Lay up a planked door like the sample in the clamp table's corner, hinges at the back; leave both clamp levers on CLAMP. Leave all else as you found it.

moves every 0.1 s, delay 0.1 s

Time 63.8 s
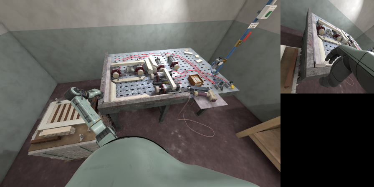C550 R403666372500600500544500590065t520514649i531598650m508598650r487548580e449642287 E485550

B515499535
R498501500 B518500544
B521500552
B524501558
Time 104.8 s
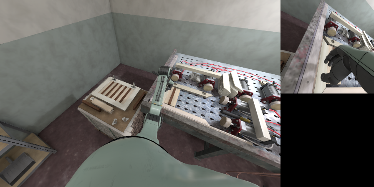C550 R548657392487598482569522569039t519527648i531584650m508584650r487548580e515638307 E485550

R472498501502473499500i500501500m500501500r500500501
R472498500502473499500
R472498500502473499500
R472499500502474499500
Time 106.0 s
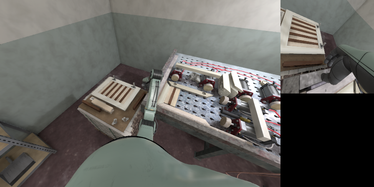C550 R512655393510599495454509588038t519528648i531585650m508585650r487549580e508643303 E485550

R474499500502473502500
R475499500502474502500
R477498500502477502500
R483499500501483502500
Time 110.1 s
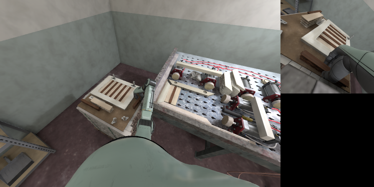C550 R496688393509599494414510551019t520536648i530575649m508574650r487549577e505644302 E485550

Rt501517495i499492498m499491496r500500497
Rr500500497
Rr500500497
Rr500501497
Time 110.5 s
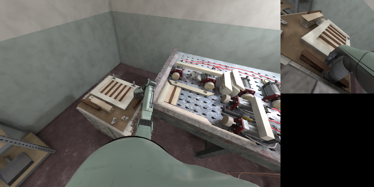C550 R496688393509599494414510551018t520537648i530574650m508574650r487549573e505644302 E485550

R500498500r500501497
R500492500
R500484500r500501497
R500475500
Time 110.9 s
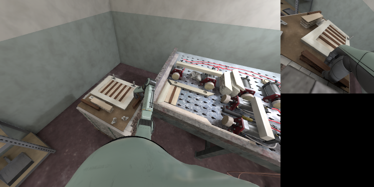C550 R496685393509599495414510551018t520537648i530574650m508574650r487550570e505643303 E485550

R500469500
R500467500r500501498
R500467500
R500466500
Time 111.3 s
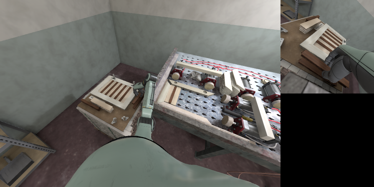C550 R496671393509599495414510551018t520537648i530574650m508574650r487551567e506641306 E485550

R500467500500501500500
R503468500500503500500
R509470500500507500500
R519477498499515500500
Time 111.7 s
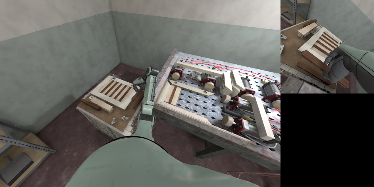C550 R498656393509599495417510556018t520537648i530574650m508574650r487551567e507638309 E485550

R527485498499523500500
R531493498500527500500
R532497497500527500500
R532500497500527500500
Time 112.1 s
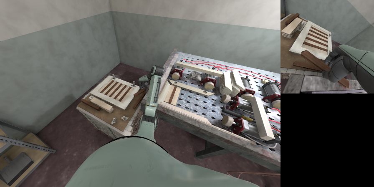C550 R509652392506599492440510580018t520537648i530574650m508574650r487551567e510639307 E485550

R533500497500528499500
R533500497500528499500
R532500497500527499500
R532500497500527499500
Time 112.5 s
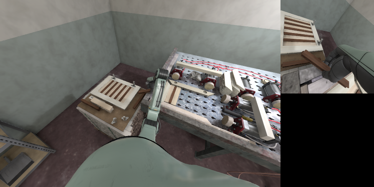C550 R526652390501599490484510598018t520537648i530574650m508574650r487551567e513643301 E485550

R532500497500527499500
R532500497500527500500
R533500497500527500500
R533500497500528499500t500516496m500491497
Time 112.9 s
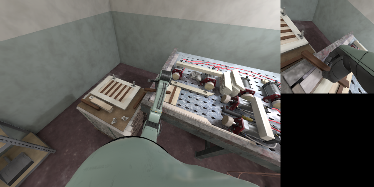C550 R538652389497599490521510597018t520537648i530574650m508574650r487551567e515644300 E485550

R532500498500527499500
R532499497499527499500
R532499497499528499500
R532500497500527499500
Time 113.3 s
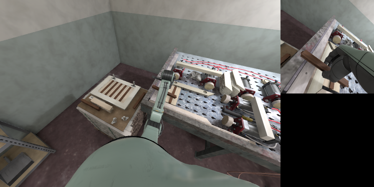C550 R554652387492599492564511576018t519537649i530574650m508574650r487551567e517642301 E485550

R532501497500527499500
R532502497500527499500
R532504497499527499500
R532506497499528499500
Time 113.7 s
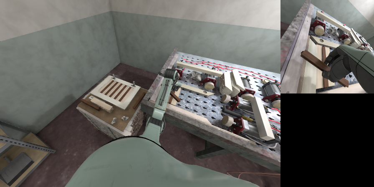C550 R569653386490599496589511544018t519537649i530574650m508574650r487551567e521639304 E485550

R532506497500528499500
R532507496500527500500
R532507496500527500500
R532507497500527499500
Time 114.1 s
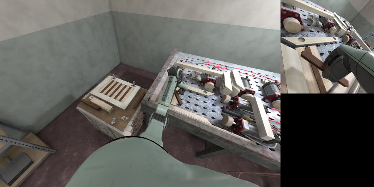C550 R583656384489599500599511502018t519537649i530574650m508574650r487551567e526633309 E485550

R531507497499527499500
R530508497499526499500
R528508497500524499500
R520507498500518500500
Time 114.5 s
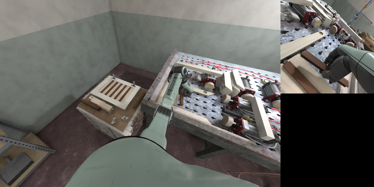C550 R597660383490599504592511463018t519537649i530574650m508574650r487551567e533622315 E485550

R512506498500511500500
R505503499500505499500
hold
hold
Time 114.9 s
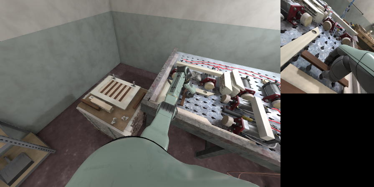C550 R600662382491599505588510453018t519537649i530574650m508574650r487551567e535618316 E485550

hold
hold
R500505500
R500511500
R500516500
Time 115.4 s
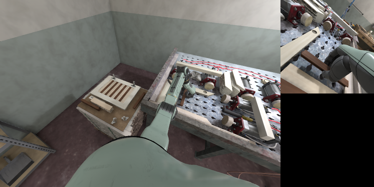C550 R600664383491599504588510454018t519537649i530574650m508574650r487551567e535619316 E485550

R500517500
R500514500
R500509500501500500500t501513496i500495498m499493497
R501504500501500501500t500504499i500498499m500498499
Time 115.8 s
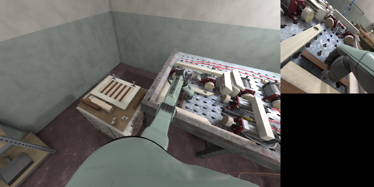C550 R600671383491599505588511454018t519537649i530574650m508574650r487551567e535620315 E485550

R501500499501500502500t500499500i500501500m500501500
R500498500502500503500
R498498501502500504500i500501500m500501500
R498497501504500508500t500499500i500501500m500501500
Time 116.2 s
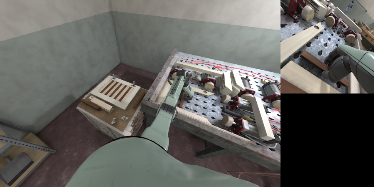C550 R600671383486599507587515454022t519535649i531576650m508576650r487551567e536620315 E485550

R497496501507500513500t500497500i500503500m500503500
R493497503506500512500t500493500i500507500m500508499r500499504
R487498507504500508500t500491500i500510500m500510499r500498506
R483499509502500504500t500490500i500511500m500510500r500499506
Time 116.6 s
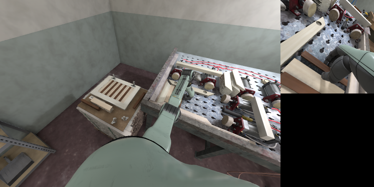C550 R597669385472595515584532456032t519530649i531581650m508582650r487550569e539619314 E485550

R482499509i500508500m500507500r500499507
R486499507i500504500m500504500r500499506
R491499504r500499505
hold
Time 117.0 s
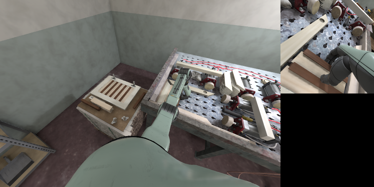C550 R590669388470594516583534456051t519522649i531591650m508592650r487549578e537619315 E485550

R498500501
hold
Ri500498500m500498500
hold
R501496499
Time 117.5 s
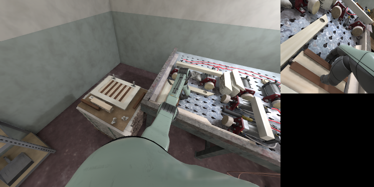C550 R590669388470594516583534456052t519522649i531592650m508592650r487548579e537619316 E485550

R504490498i500497500m500497500
R499478501500499500500
R489467505500497500500i500501500m500500499
R472471514500493499500t501496500i500505500m500505500
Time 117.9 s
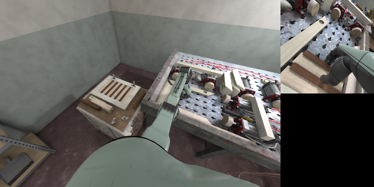C550 R589662389470594516584534457049t519522649i531589650m508590650r487548579e536617317 E485550

R455483523499489498500t501493500i500508500m500508500
R445492528498487497500m500507500
R444494528498486497500t500496500
R444494528499486497500
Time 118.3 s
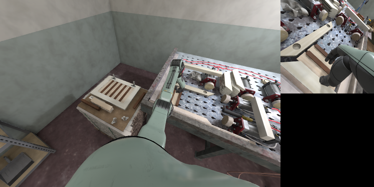C550 R570655399471595509591530472063t520515649i531597650m508597650r487548579e525617323 E485550

R445493527500487497500
R444493527500487498500
R444494526500486498500
R442496521500486497500
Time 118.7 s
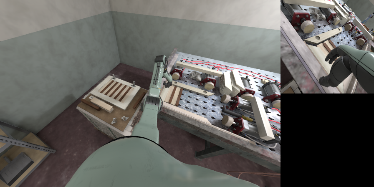C550 R545652411474597502596526491064t520515649i531597650m508598650r487548579e511614328 E485550

R440499515500487497500
R439501509501487498500
R438501505501486498500
R439503499501486497500
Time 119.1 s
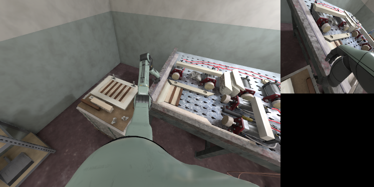C550 R518651417479598498597521512064t520515649i531597650m508598650r487548579e496617328 E485550

R440506492501486497500
R441508487500487498500
R441509485500487498500
R441510485501486498500
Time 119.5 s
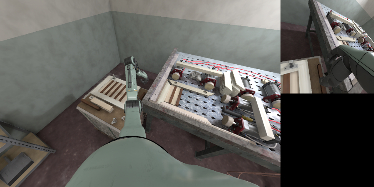C550 R492654413485599495593516532064t520515649i531597650m508598650r487548579e482625322 E485550

R441509485501486498500
R441509484501486497500
R440509484502486498500
R441510481502486498500
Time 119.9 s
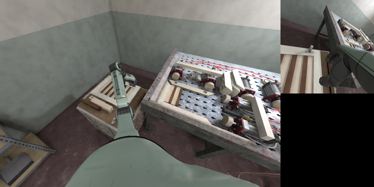C550 R465658406491599494585511552064t520514649i531597650m508598650r487548579e470631313 E485550

R444509478502486498500
R448509471502486498500
R451509465502485498500
R453510461502485498500
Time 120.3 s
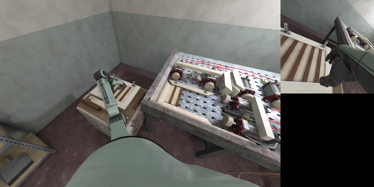C550 R441662395496600496571506570064t520514649i531597650m508598650r487548579e461638301 E485550

R454509460502485499500
R457509461502486499500
R461508465501488499500
R470506473501490499500
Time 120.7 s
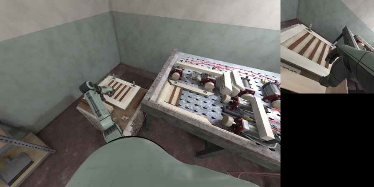C550 R421666378500600499554501584064t520514649i531597650m508598650r487548579e456645288 E485550

R480504483501493500500
R490503492
hold
R500500500499500500500
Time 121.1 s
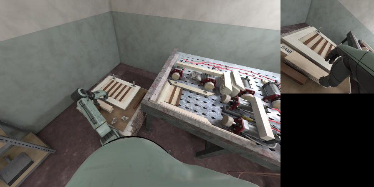C550 R413668372500600501547499588064t520514649i531597650m508598650r487548579e456646285 E485550

hold
hold
R501505500
R501512500
